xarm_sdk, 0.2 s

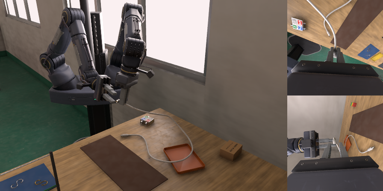R 521 202 185, 81 58 -10, 5 -24 -97, 26. L 563 249 185, 6 -23 -97, 91 -38 14, 9. Camera 1494 346 632, -91 -1 -41, -1 100 -2
right.set_servo_cartesian([521.3, 202.0, 185.4, -95.8, -12.8, -53.0])
right.set_gripper_position(199)
left.set_servo_cartesian([562.7, 249.1, 185.1, 171.6, 10.8, 65.7])
left.set_gripper_position(72)

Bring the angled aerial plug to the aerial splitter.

right.set_servo_cartesian([521.4, 202.3, 185.5, -95.8, -12.9, -53.0])
left.set_servo_cartesian([562.6, 247.2, 184.5, 171.5, 10.8, 65.6])
left.set_gripper_position(0)
